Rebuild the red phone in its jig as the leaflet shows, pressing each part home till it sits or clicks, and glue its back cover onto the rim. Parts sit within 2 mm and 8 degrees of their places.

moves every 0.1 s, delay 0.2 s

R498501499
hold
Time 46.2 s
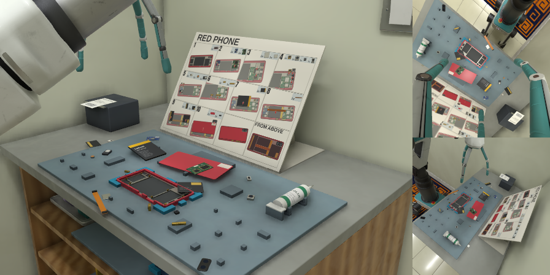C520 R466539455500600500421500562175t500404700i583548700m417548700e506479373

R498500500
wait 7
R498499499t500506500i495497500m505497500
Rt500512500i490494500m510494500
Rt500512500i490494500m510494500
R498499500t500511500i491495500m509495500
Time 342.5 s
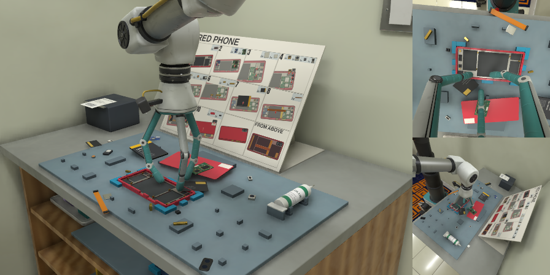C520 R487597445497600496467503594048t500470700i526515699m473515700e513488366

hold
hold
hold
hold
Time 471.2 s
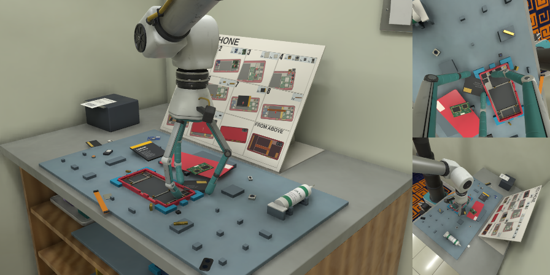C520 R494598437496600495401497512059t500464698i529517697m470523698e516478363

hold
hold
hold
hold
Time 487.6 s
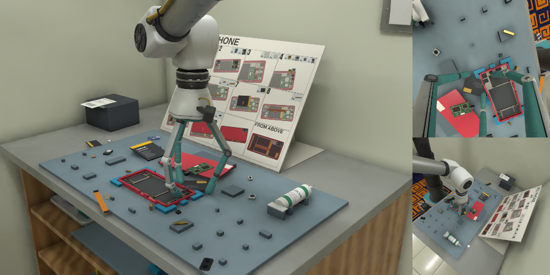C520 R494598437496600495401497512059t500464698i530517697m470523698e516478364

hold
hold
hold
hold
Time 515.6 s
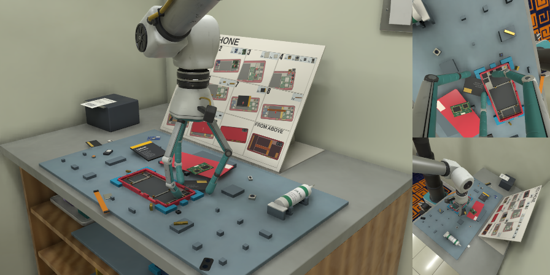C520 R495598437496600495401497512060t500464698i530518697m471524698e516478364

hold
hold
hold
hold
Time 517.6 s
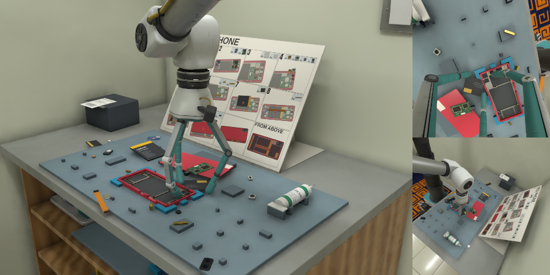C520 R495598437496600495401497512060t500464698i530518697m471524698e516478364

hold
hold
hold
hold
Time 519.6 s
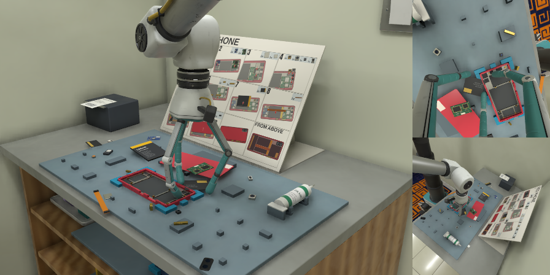C520 R495598437496600495401497512060t500464698i531518697m471524698e516478364

hold
hold
hold
hold
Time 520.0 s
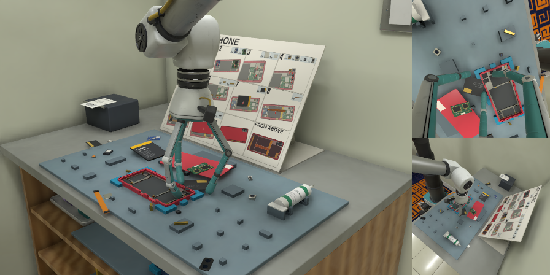C520 R495598437496600495401497512060t500464698i531518697m471524698e516478364

hold
hold
hold
hold
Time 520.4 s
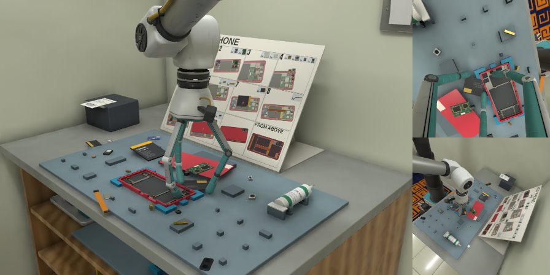C520 R495598437496600495401497512060t500464698i531518697m471524698e516478364

hold
hold
hold
hold
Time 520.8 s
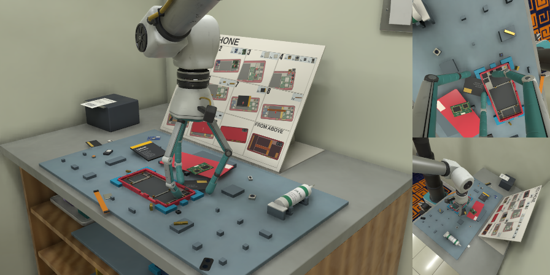C520 R495598437496600495401497512060t500464698i531518697m471524698e516478364

hold
hold
hold
hold
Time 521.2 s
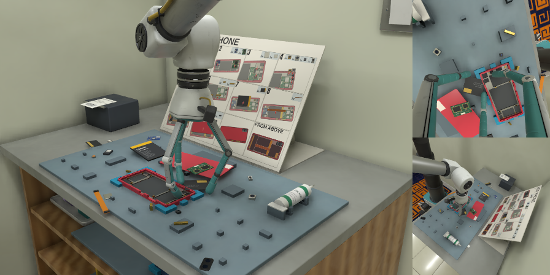C520 R495598437496600495401497512060t500464698i531518697m471524698e516478364

hold
hold
hold
hold
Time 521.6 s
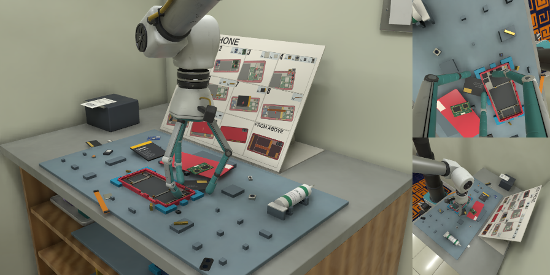C520 R495598437496600495401497512060t500464698i531518697m471524698e516478364

hold
hold
hold
hold
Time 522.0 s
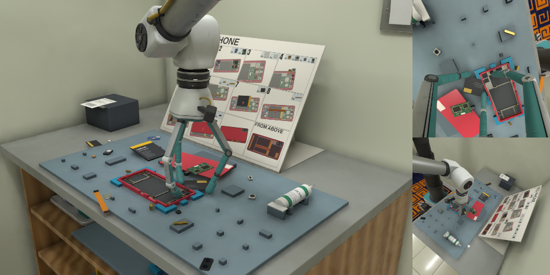C520 R495598437496600495401497511060t500464698i531518697m471524698e516478364

hold
hold
hold
hold
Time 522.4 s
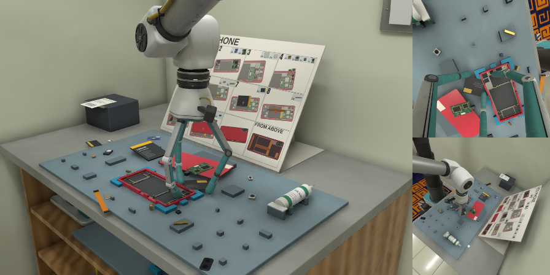C520 R495598437496600495401497511060t500464698i531518697m471524698e516478364

hold
hold
hold
hold
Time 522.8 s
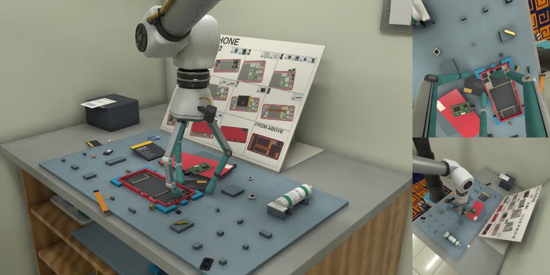C520 R495598437496600495401497511060t500464698i531518697m471524698e516478364

hold
hold
hold
hold
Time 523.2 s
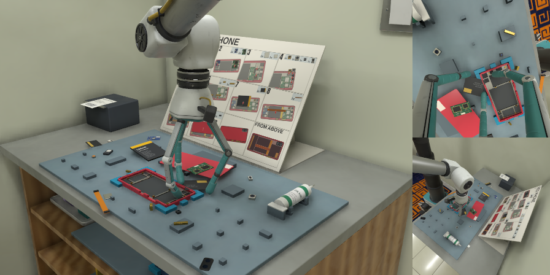C520 R495598437496600495401497511060t500464698i531518697m471524698e516478364

hold
hold
hold
hold
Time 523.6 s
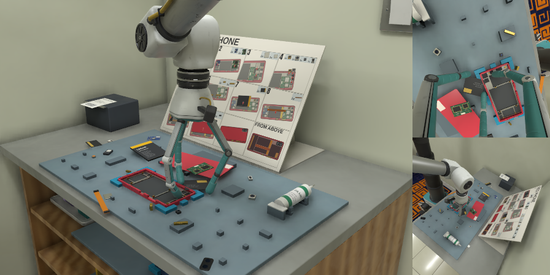C520 R495598437496600495401497511060t500464698i531518697m471524698e516478364

hold
hold
hold
hold
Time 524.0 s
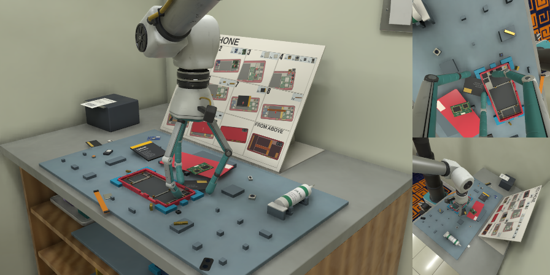C520 R495598437496600495401497511060t500464698i531518697m471524698e516478364

hold
hold
hold
hold
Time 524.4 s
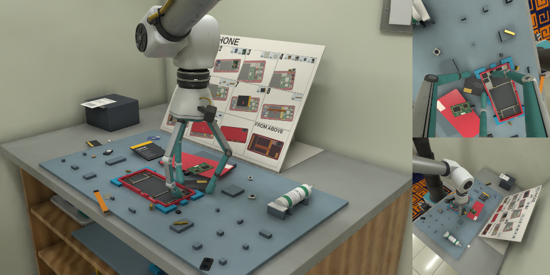C520 R495598437496600495401497511060t500464698i531518697m471524698e516478364

hold
hold
hold
hold
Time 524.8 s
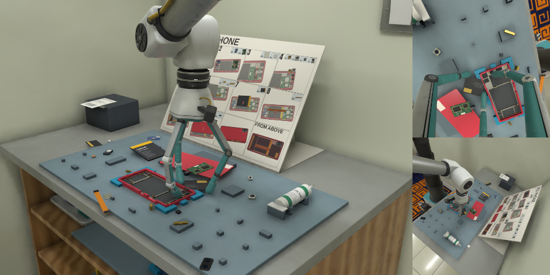C520 R495598437496600495401497511060t500464698i531518697m471524698e516478364

hold
hold
hold
hold
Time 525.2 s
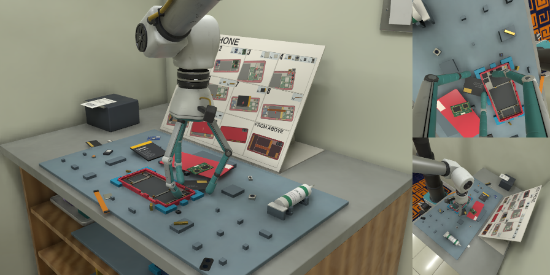C520 R495598437496600495401497511060t500464698i531518697m471524698e516478364

hold
hold
hold
hold
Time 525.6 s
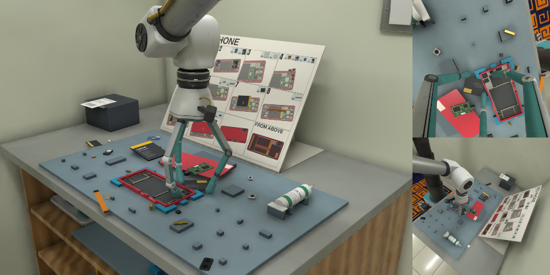C520 R495598437496600495401497511060t500464698i531518697m471524698e516478364

hold
hold
hold
hold
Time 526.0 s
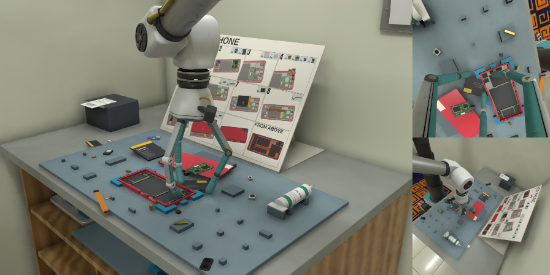C520 R495598437496600495401497511060t500464698i531518697m471524698e516478364

hold
hold
hold
hold
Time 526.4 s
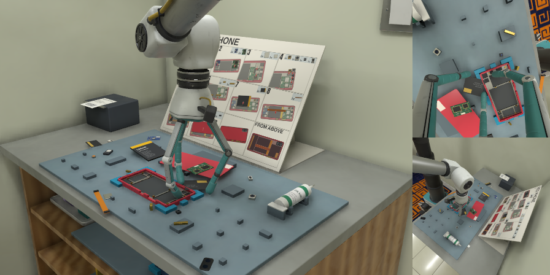C520 R495598437496600495401497511060t500464698i531518697m471524698e516478364

hold
hold
hold
hold
